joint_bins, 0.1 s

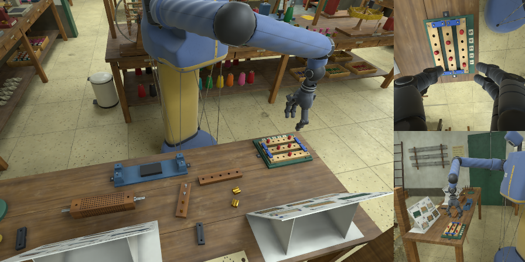R joints 101 10 -110 95 -71 8 27, 741 93 186, 1 0 -100, -84 54 0, 70, tips 0 -47 175, 15 46 177, -15 45 177. Torso joints 760. Base. Camera 1098 -800 880, -57 45 -68, 60 80 2

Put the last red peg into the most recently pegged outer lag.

done
